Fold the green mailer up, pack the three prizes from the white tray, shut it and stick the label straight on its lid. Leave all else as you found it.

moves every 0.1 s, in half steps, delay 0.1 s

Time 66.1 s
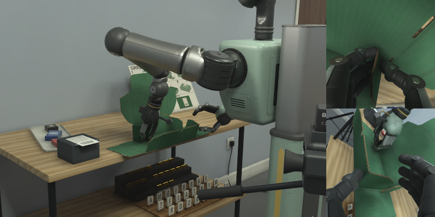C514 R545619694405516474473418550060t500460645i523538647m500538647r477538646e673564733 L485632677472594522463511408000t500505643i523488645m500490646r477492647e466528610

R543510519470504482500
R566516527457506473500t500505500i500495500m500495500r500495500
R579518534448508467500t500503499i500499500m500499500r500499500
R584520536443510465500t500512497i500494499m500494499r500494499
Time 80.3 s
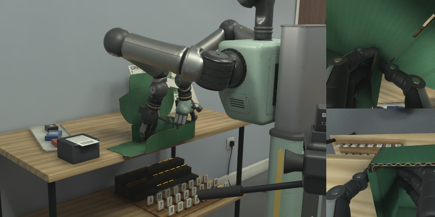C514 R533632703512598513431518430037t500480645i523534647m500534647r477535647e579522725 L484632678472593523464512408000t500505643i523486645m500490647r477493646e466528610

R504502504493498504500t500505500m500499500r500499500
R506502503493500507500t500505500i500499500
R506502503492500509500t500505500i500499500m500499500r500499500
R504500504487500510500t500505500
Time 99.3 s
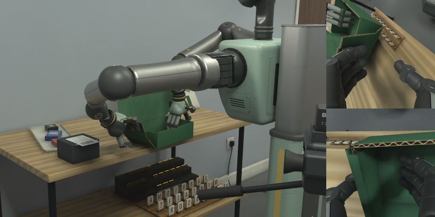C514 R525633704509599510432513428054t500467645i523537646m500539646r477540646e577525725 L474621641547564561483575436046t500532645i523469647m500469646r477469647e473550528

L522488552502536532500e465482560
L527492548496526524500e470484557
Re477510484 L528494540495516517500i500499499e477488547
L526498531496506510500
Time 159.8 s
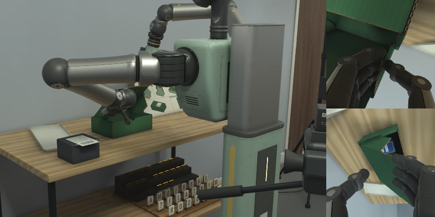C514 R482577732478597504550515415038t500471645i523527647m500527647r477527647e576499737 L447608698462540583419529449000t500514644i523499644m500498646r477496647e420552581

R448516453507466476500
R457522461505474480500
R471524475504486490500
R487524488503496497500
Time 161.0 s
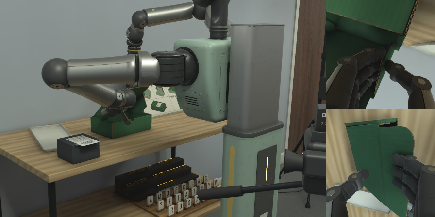C514 R469585721494600506571509430038t500471645i523527647m500527647r477527647e548498722 L447609698462540583419529449000t500514644i523499644m500498646r477497647e420552581

L500498497t500501500i500499500m500499500r500499500
Ri500501500
L501498499t500501500i500499500m500499500r500500499
Rm500501500 Lt500501500i500498500r500500499
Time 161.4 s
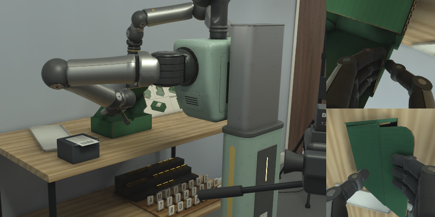C514 R469585721494600506571509430038t500471645i523527647m500527647r477527647e548498722 L446608698462540584419529449002t500516644i523498644m500496646r477494648e420552581

Lt500503500i500496500m500497500r500498499
Lt500508500i500489501m500490500r500491499
Rr500501500 Lt500511500i500486502m500486500r500486499
Li500488502r500489500
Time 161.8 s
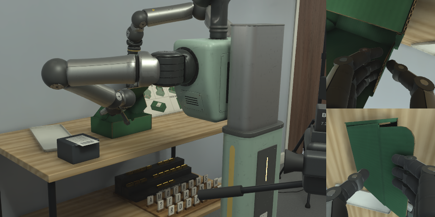C514 R469585721494600506571509430038t500471645i523527647m500527647r477527647e548499722 L446608698462540584419529449011t500520645i523492645m500491646r477489646e420552580

Lt500503500i500492501
L504500501t500499500
Lt500497500m500498500
Lt500496500
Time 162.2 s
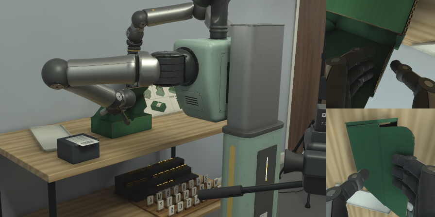C514 R469585721494600506571509430038t500471645i523527647m500527647r477527647e548499722 L446608698462540584419529450026t500525645i523482646m500482646r477481647e420552581

Lt500496500
Rr500501500
Rm500501500 Lt500499500i500498500m500498500r500498500
L507494493t500504500i500494500m500495500r500495500
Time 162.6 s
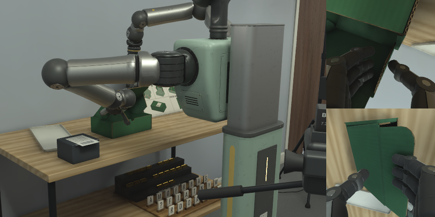C514 R469585721494600506571509430038t500471645i523527647m500527647r477527647e548499722 L446608698462540584419529450023t500522645i523482646m500481646r477481647e420552581

L514490486t500508500i500491500m500491500r500492500
L516482474499500499500t500511500i500489500m500489500r500489500
L519474463494502494500t500512500i500488500m500488500r500488500
Rr500501500 L516476454493508496500t500513500i500488500m500488500r500488500
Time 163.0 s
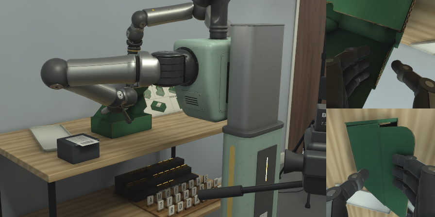C514 R469585721494600506571509430038t500471645i523527647m500527646r477527646e548499722 L449606694463541583419529449040t500529645i523472646m500472646r477472647e420551578

L510488452490518502500t500513500i500488500m500488500r500488500
L510502457493528507500t500513500i500488500m500488500r500488500
L512512470499534516500
L515518478503534520500
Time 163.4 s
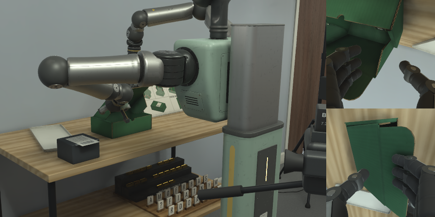C514 R469585721494600506571509430038t500471645i523527647m500527646r477527646e548499723 L451605684475545586411525461067t500543645i523458646m500458646r477458647e423548562

L512518481505534521500
L514516483505534521500
L514518483503534520500
L513518490503536517500
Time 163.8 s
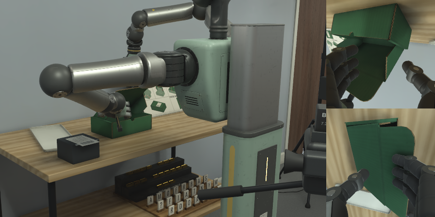C514 R469585721494600506571509430038t500471645i523527647m500527646r477527646e548499723 L454609680491539591402511486074t500546645i523455646m500455646r477455647e428553550

L510518496505538515500
L506518506503538511500
L503518517502538507500
Rr500501501 L505514527502534504500
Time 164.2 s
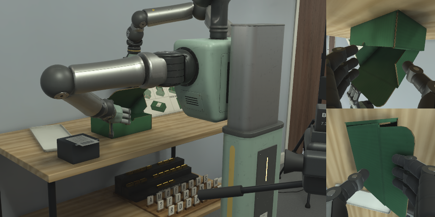C514 R469585721494600506571509430038t500471645i523527647m500527646r477527646e548499723 L455613680513537592401501513074t500547645i523455646m500455646r477455647e429553546

L509512531500524503500
L515510528499514501500
L519508524
Rm500499500 L516510518
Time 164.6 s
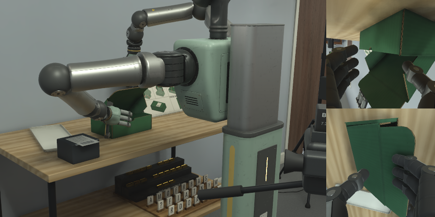C514 R469585721494600506571509430038t500471645i523527647m500527646r477527647e548499723 L458616686527537589404500529074t500547645i523455646m500455646r477455647e426552554

Rr500501500 L510512510
L504516504
L504516501
L503518500
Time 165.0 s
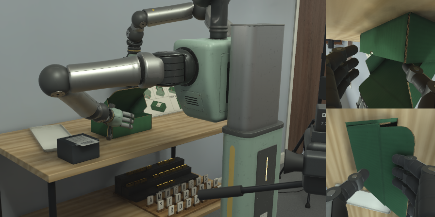C514 R469585721494600506571509430038t500471645i523527647m500527646r477527647e548499723 L459618689527537589404499529074t500547645i523455646m500455646r477455647e424554559

L501520499
L500520497t500501500
L501518496
hold
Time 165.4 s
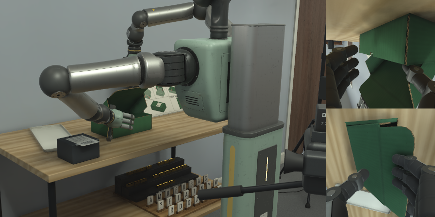C514 R469585721494600506571509430038t500471645i523527647m500527646r477527647e547499723 L459619689526536590404497529074t500547645i523455646m500455646r477455647e424555560

hold
R503500500
R506506494503500503500 Lt500501501
R508512488504500504500
R511518483507500507500
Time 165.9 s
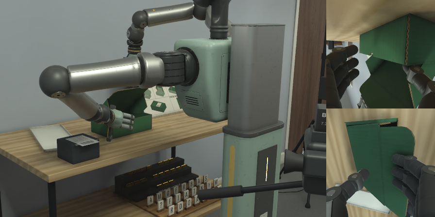C514 R470585721493600507571510430038t500471645i523527647m500527646r477527647e548499723 L459619689526536590404497529075t500547645i523455646m500455646r477455647e424555560

R514524480510500510500
R517528483512500511500m500501500r500502500e516500512
R515530487512500514500e514500511
R511534491515500517500e512506511
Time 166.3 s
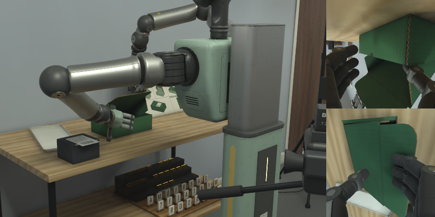C514 R472590717487598514570519431038t500471645i523527646m500526646r477526646e551499725 L459619689526536590404497529075t500548645i523455646m500455646r477455647e424555559

R507538496517500517500
R500540503516500515500i500501501r500503501
R492538511512500514500 Lt500499500
R485534519509500511500i500501501
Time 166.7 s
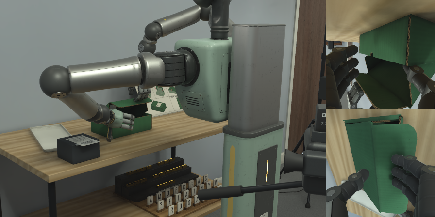C514 R473596716476594525567534434037t500471645i523526646m500526646r477526646e552500727 L459619689526536589404497529076t500548645i523455646m500455646r477455647e424555560

R482528522m500501501r500501500
R482522522503500503500r500499500
R485514519 Lt500499500
R490508513i500500501m500499500
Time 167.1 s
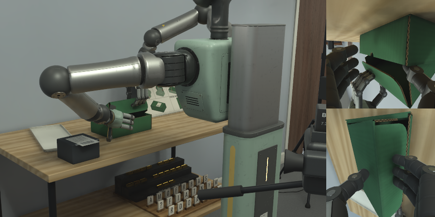C514 R470602719472592528565540435039t500471645i523528647m500528647r477528647e550504728 L459619689526536590404497529075t500547645i523455646m500455646r477455647e424555560

Ri500499500r500498500
R499502504501500501500
hold
Rt500502500r500499500
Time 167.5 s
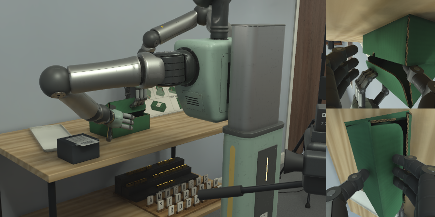C514 R469603720471592528565540436039t500471645i523527647m500528647r477528647e549504728 L459619689526536590404497529075t500548645i523455646m500455646r477455647e424555560

R500504503499500499500t500505500
R500506503496500496500t500502500 Lt500498500
R500506503t500503499i500497499m500497499r500497499
Rt500504499i500496499
hold
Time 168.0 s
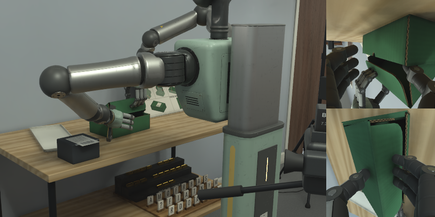C514 R469603720473593526566538435037t500473645i523527647m500527647r477528646e549505729 L459619689526536589404497529075t500547645i523455646m500455646r477455647e424555560

Ri500498500r500498500
Rm500498500
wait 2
R499506504
hold
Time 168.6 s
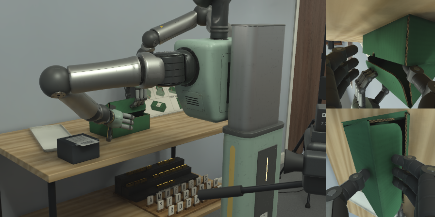C514 R469603720473593526566538435036t500473645i523526647m500527646r477527646e549505729 L459619689526536589404497529075t500547645i523455646m500455646r477455647e424555560

R499506504
hold
Lt500498500
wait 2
R499508504
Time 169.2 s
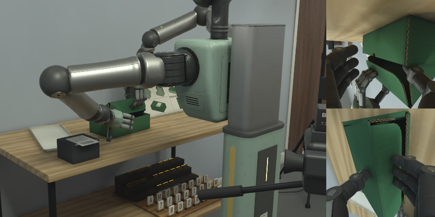C514 R468603720473592526566538435035t500474644i523526647m500527646r477527646e549505729 L459619689526536589404497529075t500547645i523455646m500455646r477455647e424555560

R497508506 L501514496
L500510494496498493500
L500504494496496493500
L497496492496496496500
